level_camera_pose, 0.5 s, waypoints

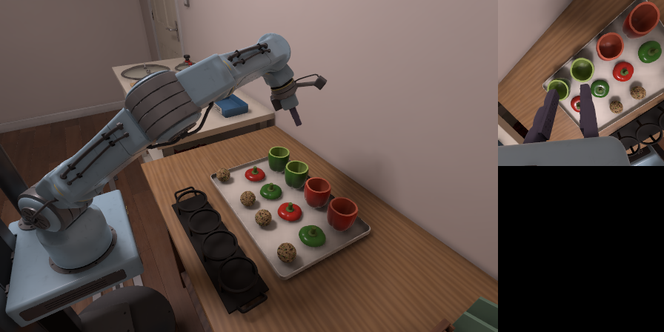R 135 341 683, 44 90 1, 1 0 -100, 31. Camera 587, 0 59 81, 100 0 0
R534585421544590501501500400031

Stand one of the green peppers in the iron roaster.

R534616421
